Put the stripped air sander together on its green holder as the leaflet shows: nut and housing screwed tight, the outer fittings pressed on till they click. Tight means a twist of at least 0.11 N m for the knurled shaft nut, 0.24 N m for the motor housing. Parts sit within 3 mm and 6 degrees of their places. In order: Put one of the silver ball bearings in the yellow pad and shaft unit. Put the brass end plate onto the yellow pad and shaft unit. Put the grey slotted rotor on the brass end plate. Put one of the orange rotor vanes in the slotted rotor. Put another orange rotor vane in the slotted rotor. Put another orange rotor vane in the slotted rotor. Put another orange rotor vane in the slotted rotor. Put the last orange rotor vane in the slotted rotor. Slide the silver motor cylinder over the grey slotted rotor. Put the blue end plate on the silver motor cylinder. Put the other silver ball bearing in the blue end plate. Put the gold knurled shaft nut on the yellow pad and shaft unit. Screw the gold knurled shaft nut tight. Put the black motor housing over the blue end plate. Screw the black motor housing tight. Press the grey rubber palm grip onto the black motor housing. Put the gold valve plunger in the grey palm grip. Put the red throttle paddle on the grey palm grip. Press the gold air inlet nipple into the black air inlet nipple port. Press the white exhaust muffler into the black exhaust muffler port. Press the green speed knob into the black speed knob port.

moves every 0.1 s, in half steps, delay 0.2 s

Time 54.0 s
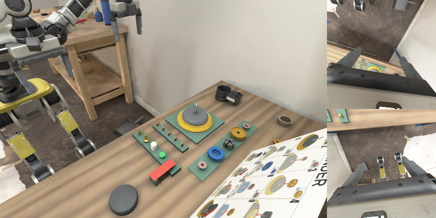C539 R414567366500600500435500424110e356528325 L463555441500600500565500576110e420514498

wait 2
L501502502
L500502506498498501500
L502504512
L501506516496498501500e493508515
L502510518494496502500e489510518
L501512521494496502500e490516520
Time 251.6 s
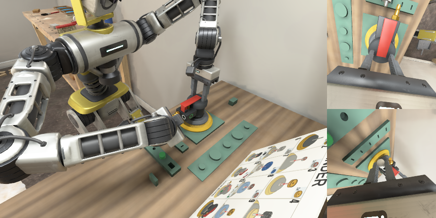C539 R510605363524556579450437560019e428569301 L533596387500600500436500577042e542514453

R502500499
hold
R500500500
hold
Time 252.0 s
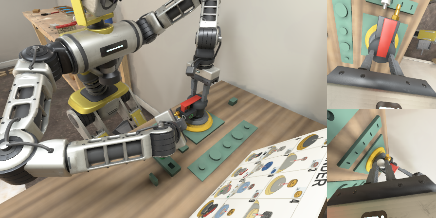C539 R511605363523550584455429555019e428571301 L533596387500600500436500577042e542514453

hold
R510504509
R517508519
R518506521
R515502514
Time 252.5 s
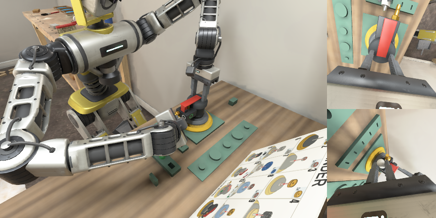C539 R512605365523550584455429555019e430571302 L533596387500600500436500577042e542514453

R509500507
hold
hold
R506504504
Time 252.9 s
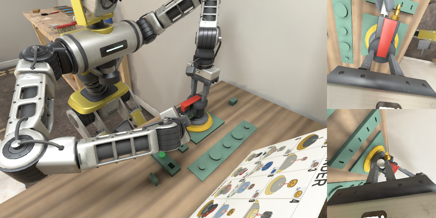C539 R514605367523550583455430555019e432571302 L533596387500600500436500577042e542514453

R512504511
R515502512
R515502514
R518502515
hold
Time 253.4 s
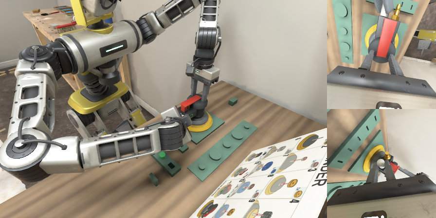C539 R515605368522550584455429554019e434571303 L533596387500600500436500577042e542514453

R515504514
hold
R513504513
R506502504
R499500496
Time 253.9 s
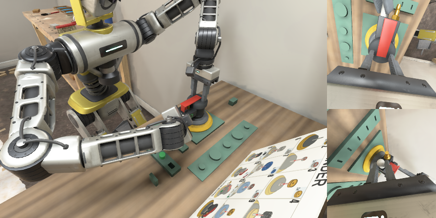C539 R515605368521551584455429554019e435571303 L533596387500600500436500577042e542514453

R499500496
R499500496
hold
hold
R500500500
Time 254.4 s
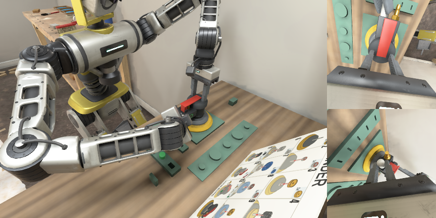C539 R515605368522550583455430555019e434571303 L533596387500600500436500577042e542514453

hold
hold
hold
R500500500
hold
hold
hold
R500500500500500500510
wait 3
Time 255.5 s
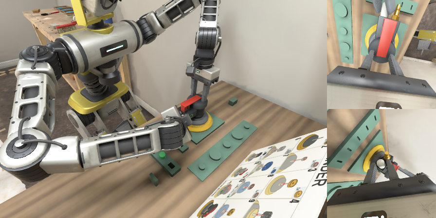C539 R515605368522550583455430555029e434571303 L533596387500600500436500577042e542514453

R500498494
R495488472
R487478451499502498500
R480484441490506491500
R474496443476512481500
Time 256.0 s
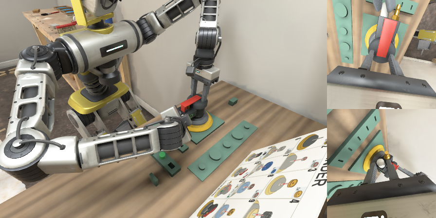C539 R514603364523550583455430555029e431570302 L533596387500600500436500577042e542514453

R473510448466516474500
R471520453460516471503
R472524455457516473500
R472524455455516473500
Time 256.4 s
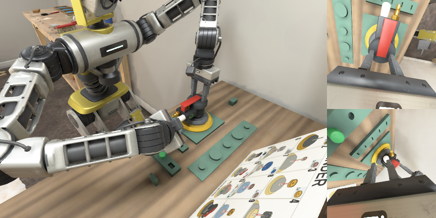C539 R509603354536559573452445568029e419566298 L533596387500600500436500577042e542514453

R472520457455516475500
R474518460459514478500
R481512469467510484500
R486510479478506491500
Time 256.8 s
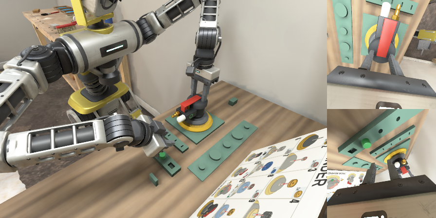C539 R503607344556569546453480586032e404562297 L533596387500600500436500577042e542514453

R494506489488502496500
hold
hold
R501516497
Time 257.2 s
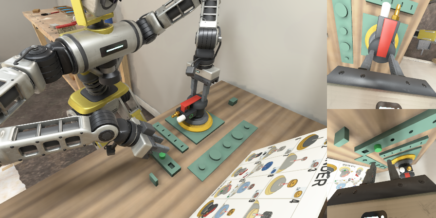C539 R500609340564570531457500590032e398561298 L533596387500600500436500577042e542514453

R501532496
R501538497e506506500
R502536499
R502530499
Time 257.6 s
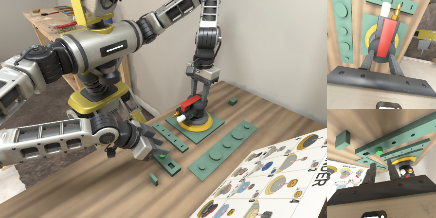C539 R500612339564571531457500590032e398562298 L533596387500600500436500577042e542514453

R499526498
R501516497
R502508499
hold
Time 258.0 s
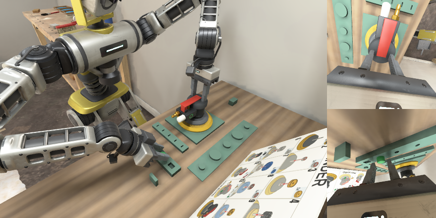C539 R500619339564571531456500590032e399563298 L533596387500600500436500577042e542514453

R500502500
R500502500501500502481
hold
hold
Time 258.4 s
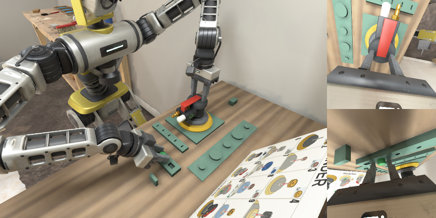C539 R500620339564571531457500590032e399564298 L533596387500600500436500577042e542514453

hold
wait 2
R502476499500502500490
R506456500503502501500
R516456509520504510500
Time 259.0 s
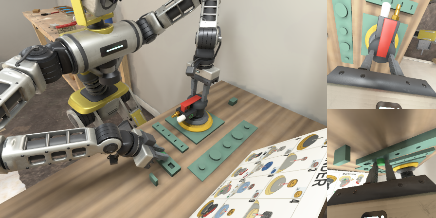C539 R500620339563571531456500590020e399564298 L533596387500600500436500577042e542514453

R526474521539506520500
R535482528550506527500
R538488529551506531500
R538488529550506534500
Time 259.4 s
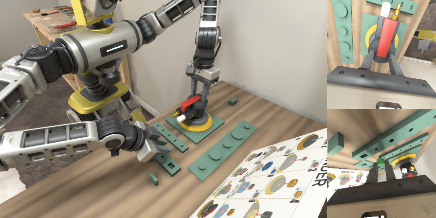C539 R503612341559571539460484590020e403562297 L533596387500600500436500577042e542514453

R538488529548506536500
R537488527547506539500
R537488527544506542500
R537488527541504545500
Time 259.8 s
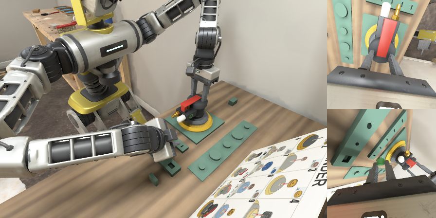C539 R510609348544565562473444578020e416565298 L533596387500600500436500577042e542514453

R537490527539502546500
R536488526538500548500e580506529
R536488524534498550500
R533488522530498549500
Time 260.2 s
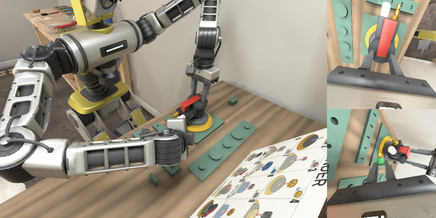C539 R518606354527554580498418557020e432569302 L533596387500600500436500577042e542514453

R531488521526496544500
R525490517519496536500
R518494511513498525500
R510498503506500513500
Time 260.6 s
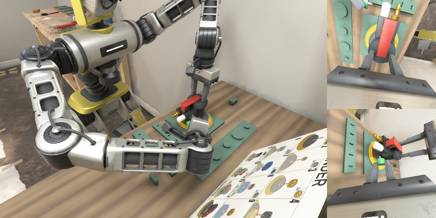C539 R525603359506539592531412535020e452570313 L533596387500600500436500577042e542514453

hold
hold
R510514518500498500500
R521522535
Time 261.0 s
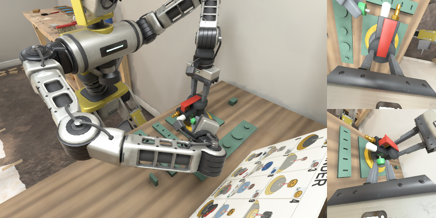C539 R527602360502535594539413532020e455571315 L533596387500600500436500577042e542514453

R516522539
R506514530
R496508520
R493502515
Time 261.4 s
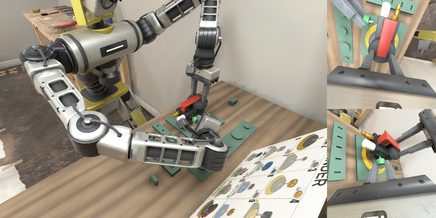C539 R530606367501535594538413532020e458573318 L533596387500600500436500577042e542514453

R494500506
hold
hold
hold
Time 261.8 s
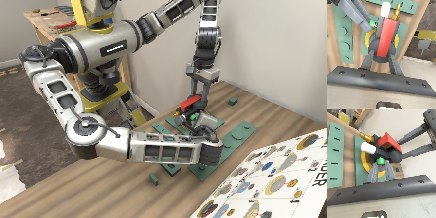C539 R528606369502535593538413532020e457573317 L533596387500600500436500577042e542514453

R496502508
R492502513
R489500517
R486500520
hold
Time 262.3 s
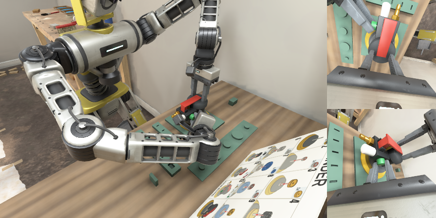C539 R528606370503536593538413532020e455573316 L533596387500600500436500577042e542514453

R488502519
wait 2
R491502511
R496502506
R498502501
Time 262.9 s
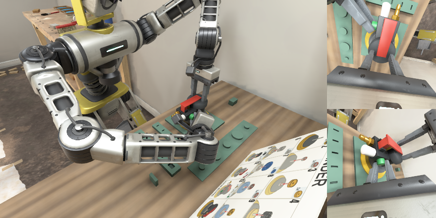C539 R527606370504536593538413532020e454573315 L533596387500600500436500577042e542514454

R501502497
R502502495
hold
hold
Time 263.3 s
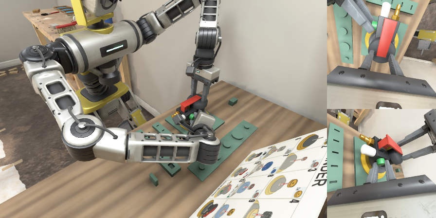C539 R527606370502535594538413532020e456573317 L533596387500600500436500577042e542514453

R502502499
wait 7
R502502499500500500511
hold
hold
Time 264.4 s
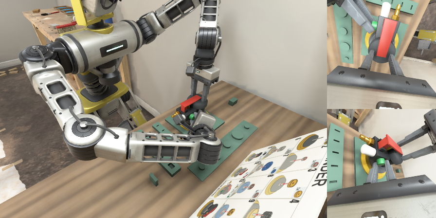C539 R527606370501535594538413532020e456573317 L533596387500600500436500577042e542514453

R501494485
R500488462
R494474447 L500502500
R483456445 L500480500
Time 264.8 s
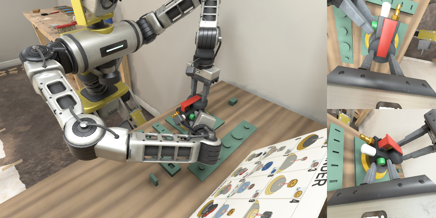C539 R528606368501536593538413532031e456573316 L533596387500600500436500577042e542514453

R471442453 L509454507
R460438465 L520434516
R465448478 L530434526
R474462486 L538442531
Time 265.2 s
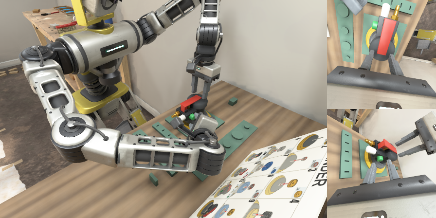C539 R523596357502535593538413532031e449567310 L534589388500600500436500577042e541512458

R485478493 L535456528e503510539
L526470521e505514528
L515484512
R500500500 L506494506
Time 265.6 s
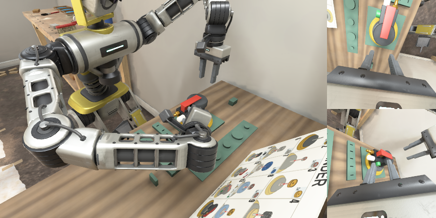C539 R518589355502536593538413532031e445565307 L541578394500600499436500577042e541513466

hold
L500500500
hold
hold
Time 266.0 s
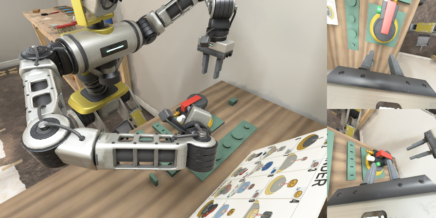C539 R518589355501535594538413532031e446565307 L542577395500600500436500577042e541514467

hold
hold
hold
hold
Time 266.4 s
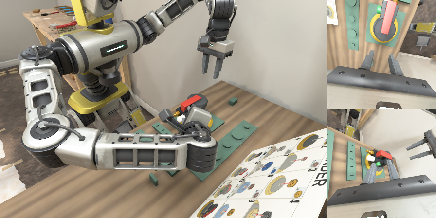C539 R518589354501535594538413532031e446565307 L542577395500600500436500577042e541513467

hold
hold
hold
hold
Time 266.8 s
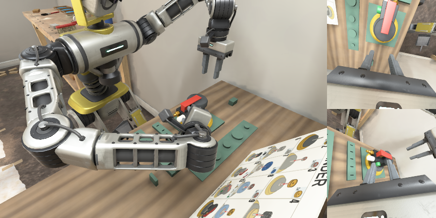C539 R518589354501535594538413532031e446565307 L542577395500600500436500577042e541513467

done
